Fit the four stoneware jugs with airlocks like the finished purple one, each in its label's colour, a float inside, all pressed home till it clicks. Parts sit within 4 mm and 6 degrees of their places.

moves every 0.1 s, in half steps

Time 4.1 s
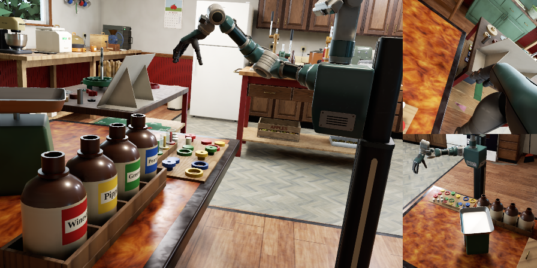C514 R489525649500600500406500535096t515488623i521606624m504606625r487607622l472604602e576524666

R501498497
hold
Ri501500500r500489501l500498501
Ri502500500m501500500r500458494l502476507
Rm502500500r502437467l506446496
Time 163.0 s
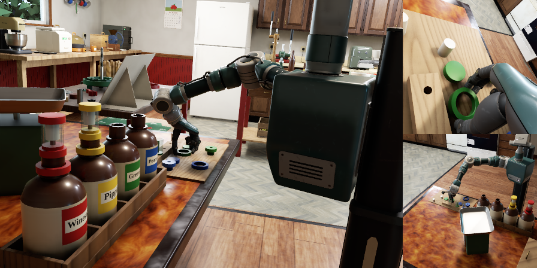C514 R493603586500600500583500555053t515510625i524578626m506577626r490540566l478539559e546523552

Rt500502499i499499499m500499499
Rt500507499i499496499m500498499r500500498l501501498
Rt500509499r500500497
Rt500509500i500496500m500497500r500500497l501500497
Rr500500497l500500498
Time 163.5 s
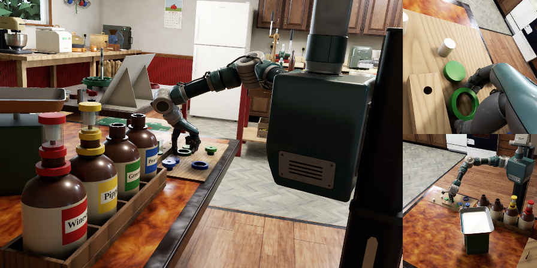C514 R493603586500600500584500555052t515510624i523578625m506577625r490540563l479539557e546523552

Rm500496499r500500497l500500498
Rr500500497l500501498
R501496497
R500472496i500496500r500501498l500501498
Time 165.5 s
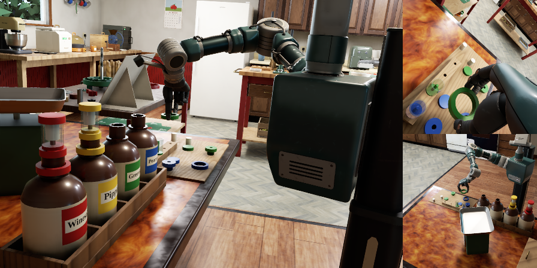C514 R481560548500600500506500600052t516510624i524578626m506577625r490543557l478542552e556496548

R479464435500460500500
R479462433500460500500
R479464433498460501500
R478466431498460501500
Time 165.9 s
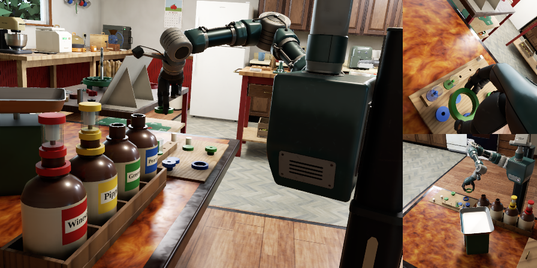C514 R477553535500600500478500597052t515510624i524577625m506577625r490543557l478542552e556492546

R479466433498460501500e493484488
R478468431500460500500e492482486
R477470429500460500500e491486486
R477472429500460500500e489490489
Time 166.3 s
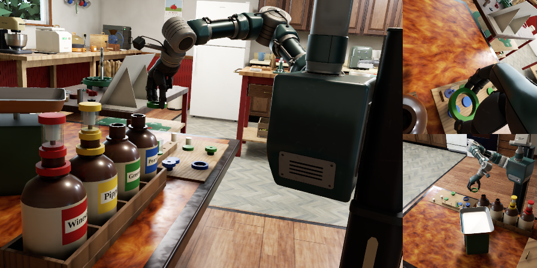C514 R472547521500600500451500587052t515510624i524577625m506577625r490543557l478542552e554489543

R477472429498460501500e488490490
R477472429498460501500
R477476429500460500500
R477478429500458500500
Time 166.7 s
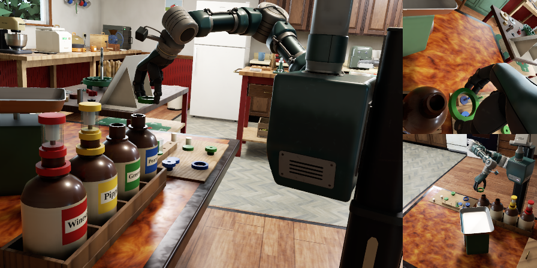C514 R468542507500600500429500570052t515510624i524577625m506577625r490543557l478542552e551487541

R477478428500458500500
R477480428498460501500e479496484
R476482426498460501500
R478484425498460501500t502509500m500497500
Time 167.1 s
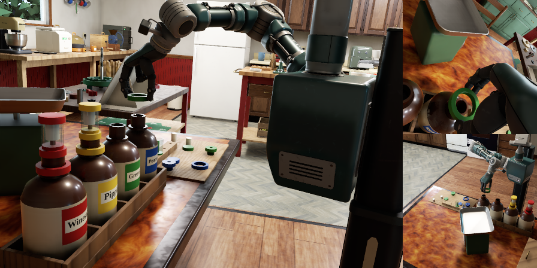C514 R463538493500600500412500547052t515510624i524577625m506577625r490543557l478542552e546486537

R478488427500460500500
R476494426500460500500
R476498426498460501500e466508483
R478504431498468501500
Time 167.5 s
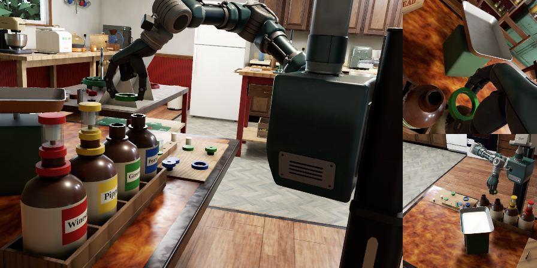C514 R458536478500600500402500521052t516510624i524578625m506577626r490543557l478542552e539487534

R483508440498478501500
R490508463500488500500t499508500
hold
R501500497
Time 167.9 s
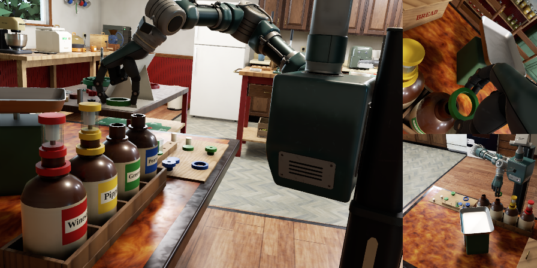C514 R455538470501600500400500510052t515510625i524577625m506577626r490543557l478542552e535488531

hold
hold
R499514496
R498530494501500502500
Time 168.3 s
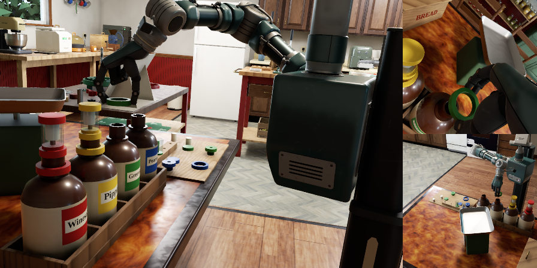C514 R455538471500600500400500510052t515510625i524577625m506577626r490543557l478542552e535488531

R498544494503500501500
R499544496
R499538496503500501500e491510499
R501530497e496506500
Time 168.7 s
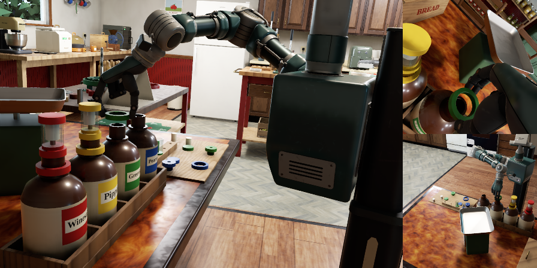C514 R455547470500600501400500510052t515510625i524577625m506577626r490543557l478542552e533491531

R501524497
R501522497
R499526498
R501530497t501509499m500497499
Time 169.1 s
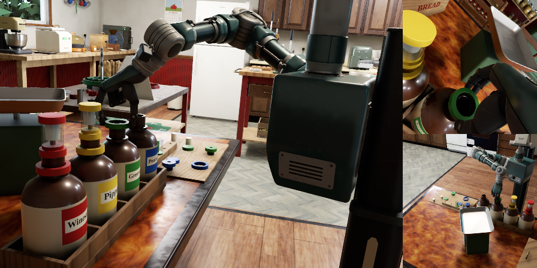C514 R455552470499600502400499510052t515510625i524577625m506577626r490543557l478542552e532493531

R501530497
R500524496
R500516496
R501510497t501506500i500497500
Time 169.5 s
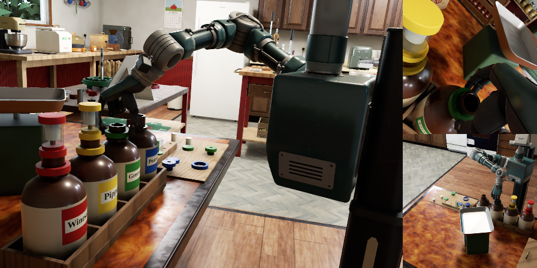C514 R455557470499600502400499510052t515510624i524577625m506577625r490543557l478542552e530495532

Rt500502500i500499500m500499500
Rt500499500i500501500m500501500
Rt500499500i500501500m500502500
Rt500498500i500502500m500502500
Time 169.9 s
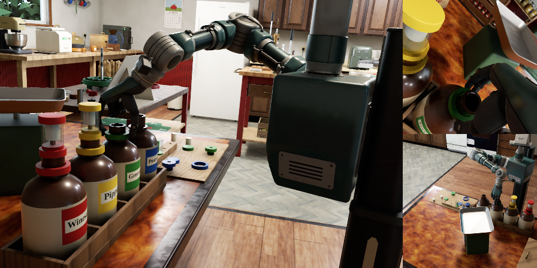C514 R455558470499600502400499510055t515509624i524579625m506578625r490543557l478542552e530495532

Rt500498500i500503500m500503500
Rt500497500i500503500m500503500
Rt500499500i500504500m500505500r500500502l501498502
Rt500502500r500500504l500499503
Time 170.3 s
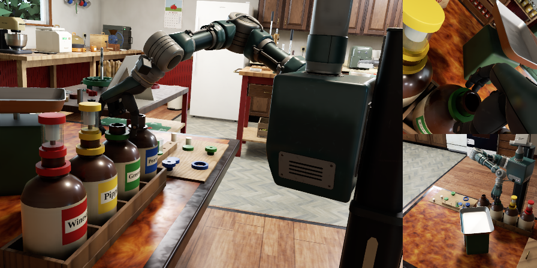C514 R455558470499600502400499510062t515506624i524583625m506583625r490542559l479540554e530495532

Rr500498506l501497504
Rr500499503l501498503
Rr500500502l501499503
Rt500501500r500500502
Rr500499503
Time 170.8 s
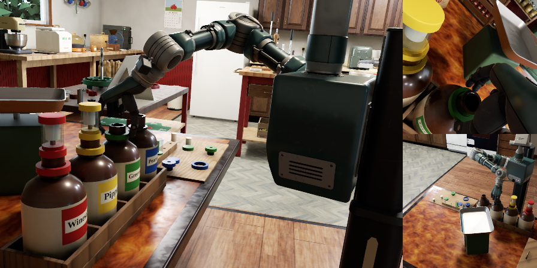C514 R455558470499600502400499510060t515509624i524584625m506584625r490541564l479538558e530495532

R501486497t500502500i500499500m500499500l500501502
R501460497t500507500i500497500m500497499r500499500l500501500
R506438515500502500500t500502500i500499500m500499500r500500501l500500501e526474505
R517434545500506500500t500505500i500497500m500497500r500500499l500500499e547474523
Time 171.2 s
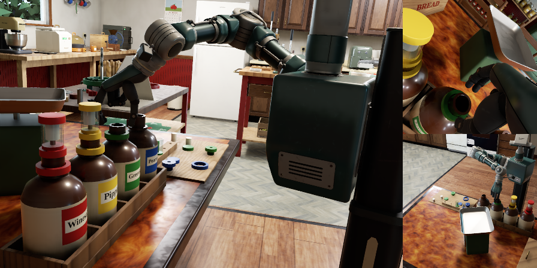C514 R455549472499600502401499511054t515513624i524582625m506583625r490540566l479539559e533493532

R528448579500514500500t500499500i500499500m500499500r500500501l500500501e564484540
R538472599500522500500e569498546
R541492606500530500500i500501500e572508548
R541502608502532499500e570512544
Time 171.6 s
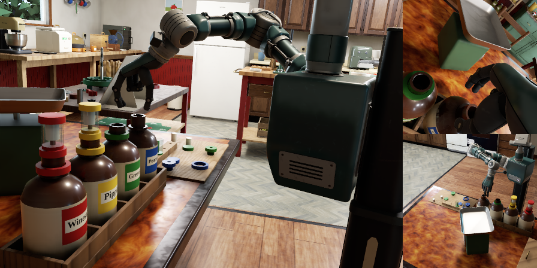C514 R463544493499600501404499527054t515512624i524581625m506581625r490540566l479539560e546491541

R543508608502532499500e569516540
R543512608502532499500e571520539
R545516607500532500500e569524536
R544518605500534500500e568526532
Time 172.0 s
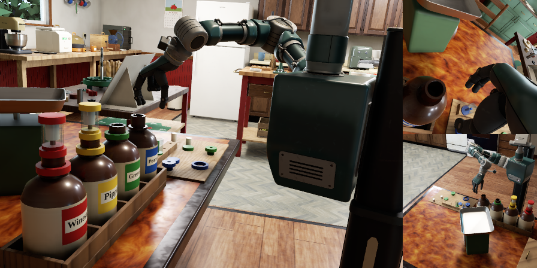C514 R471547516500600501412499548054t515512624i524582625m506581625r490540566l479539560e561495549

R546522604500534500500e566528528
R547524602502532499500e563532525
R549528601502532499500e562534521
R551532600502532499500e560534518
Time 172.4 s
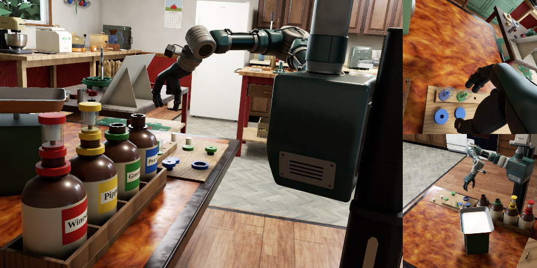C514 R481553537500600501425499567054t515512624i524582625m506581625r490540566l479539560e574501555

R550534598500532500500e560534516
R552534598500532500500e556536513
R554540595500534500500e551538510
R555544593500534500500e550540509
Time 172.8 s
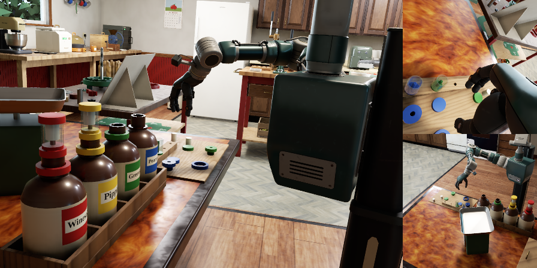C514 R491561557500600500443500582054t515512624i524582625m506581625r490540566l479539560e585508557

R558548589502532499500e547538506
R559550587502532499500e546536504
R561556582500532500500e541536501
R562560577500532500500e539536500
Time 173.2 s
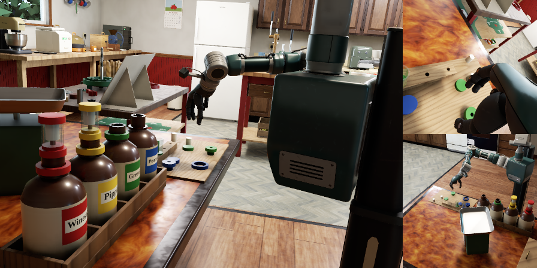C514 R503572576500600499463501593054t515512624i524582625m506581625r490540566l479539560e595515558

R565564569500532500500e538534498
R567570562502532499500
R560566550503528501500
R550558535500520500500
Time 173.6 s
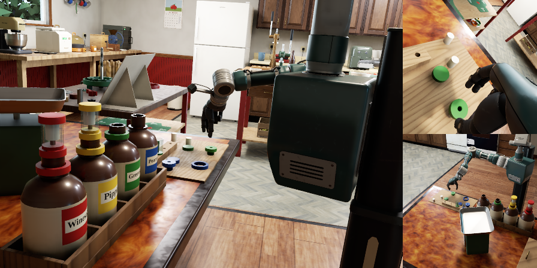C514 R515585588500600500482500598054t515512624i524582625m506581625r490540566l479539560e602522558

R533536519500512500500
R515516507
hold
hold
hold
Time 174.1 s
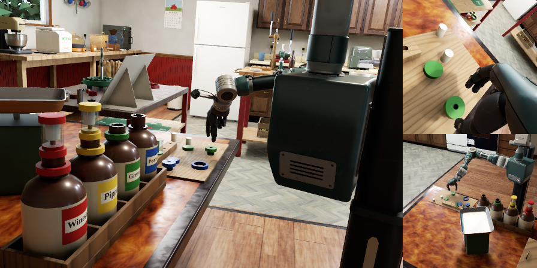C514 R518589590500600499486501599054t515512624i524582625m506581625r490540566l479539560e604524558

hold
hold
R500496496
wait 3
R501518497t500502500i500499500
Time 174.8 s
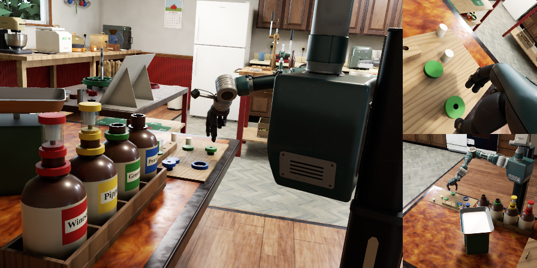C514 R518589590500600500486500599054t515512624i524582625m506581625r490540566l479539560e604524558

R500536496t500507500i500497500m500497500r500500498l500500498
R502546495502500499500t500501500i500499500m500499500r500500499l500500499
R501542497t500505500i500497500m500497500r500500499l500500499
R503534497t500498500i500499500m500499500r500500501l500500501
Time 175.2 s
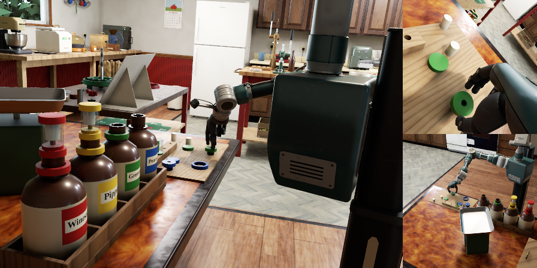C514 R519598590500600500486500599047t515517624i524579625m506579625r490540565l479539559e602525558

R501524497
R501512497m500501500
hold
hold
Rt500503500i500497500m500497500
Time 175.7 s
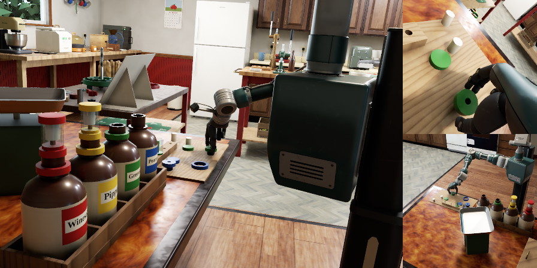C514 R519600590500600500486500599050t515514624i524579625m506579625r490540566l478539560e602526558

Rt500509500i500492500m500492500
Ri500492500m500492500
Rt500505500i500498500m500499500r500500499l501500499
Rt500507498i499498499m500500499r500500497l501500497
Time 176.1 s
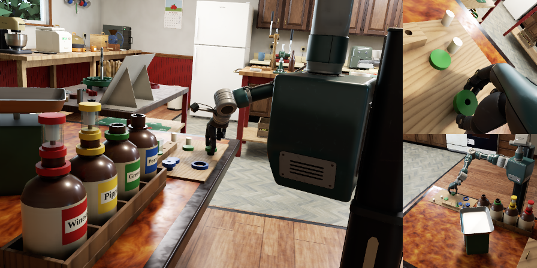C514 R519600590500600500486500599040t515519625i524574626m506574625r490540566l479539559e602526558

hold
Rt501508499i499494499m500495499r500500497l500500497
Rt501507499r500500497
Rl500500498
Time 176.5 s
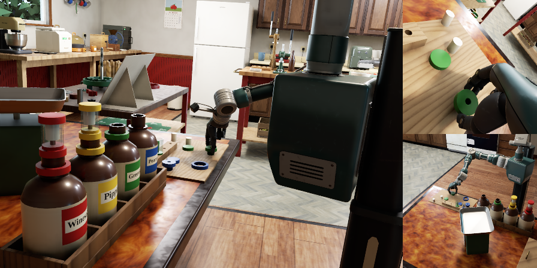C514 R519600590500600500486500599039t515520624i523574625m506574625r491540562l479539556e602526558

Ri500495500m500497500r500500497l500501498
R500484496
R498458494
R491430482501496502500r499501499l500501498
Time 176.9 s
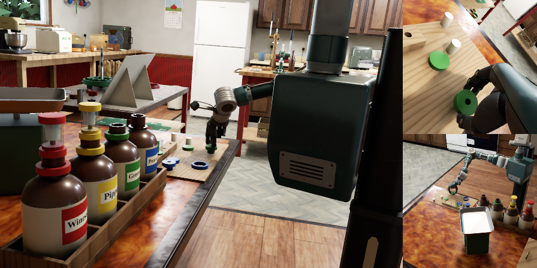C514 R519597589500600500486500599039t515520624i524574626m506574625r491540559l479540554e603526558

R481412462500486500500
R472408442500478500500
R462414429500472500500r500501499
R458422418500470500500
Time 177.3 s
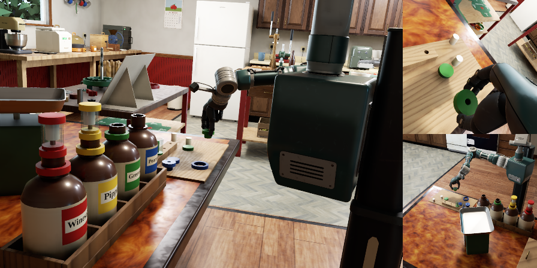C514 R513580580499600500473499596039t515520624i524574626m506574625r490541558l478541552e604523558

R454428413499468498500
R453434411499468498500e469468503
R452440409500468500500e464462501
R452444407500470500500
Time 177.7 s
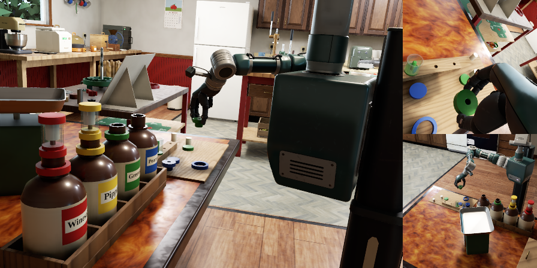C514 R504566562500600501452499588039t515520624i524574626m506574625r490542558l478541552e597517558

R451446405500470500500
R448448404498468501500
R450452402498468501500
R450454402498468501500e443456490
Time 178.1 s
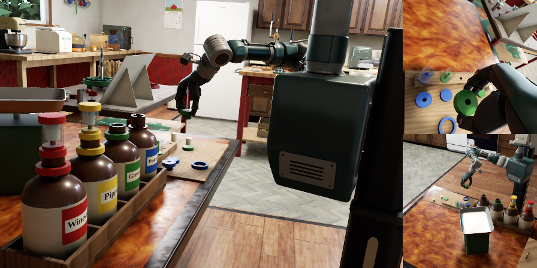C514 R494556543500600500434500575039t515520624i524574626m506574625r490542558l478541552e586509558

R447456400500468500500
R447458400500468500500
R447462400500470500500
R447464400498470501500e431464477
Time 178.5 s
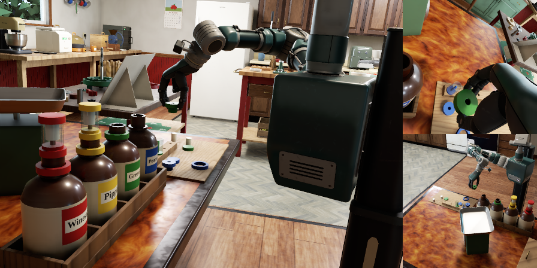C514 R483547523500600501419499559039t515520624i524574626m506574625r490542558l478541552e572500554

R446466399498468501500e432464473
R447468396498468501500e430468469
R447474396500468500500e427474466
R446478397500468500500e426478462
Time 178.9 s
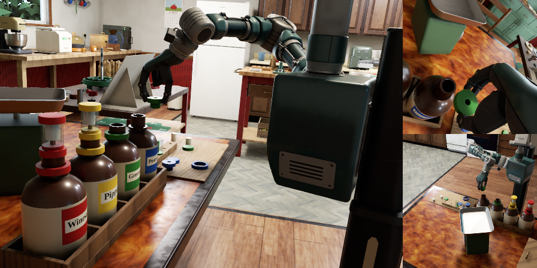C514 R472541502500600501408500540039t515520624i524574626m506574625r490542558l478541552e558493547

R445482395500468500500e424484458
R445486395498470501500e423490456
R446492397498470501500e425494454
R452500407498474501500e434498457
